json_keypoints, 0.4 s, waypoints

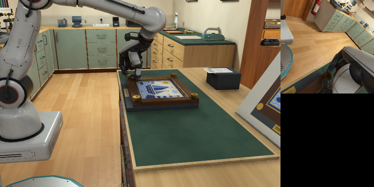R 512 130 44, 1 1 -100, -50 87 0, 7, tips 25 46 154, 25 87 156, 9 62 96, -14 58 86, -30 57 77. Base. Camera 427 -855 346, 12 93 -36, 99 -13 1
{"arm": {"points": [511.0, 129.0, 163.5, 518.4, 117.9, 43.5, 505.0, 141.3, 43.5], "thumb": [24.8, 46.1, 153.5], "index": [25.3, 87.2, 155.9], "middle": [9.1, 61.7, 96.0], "ring": [-13.6, 57.6, 85.8], "little": [-29.6, 57.1, 77.2]}, "base": [0.0, 0.0, 0.000]}

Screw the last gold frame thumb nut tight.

{"arm": {"points": [511.3, 127.2, 163.5, 514.1, 117.9, 43.5, 509.8, 137.5, 43.5], "thumb": [26.6, 60.6, 147.5], "index": [27.9, 72.5, 148.9], "middle": [9.1, 62.2, 90.5], "ring": [-14.5, 58.9, 80.8], "little": [-30.0, 58.6, 73.1]}, "base": [0.0, -0.1, -0.001]}
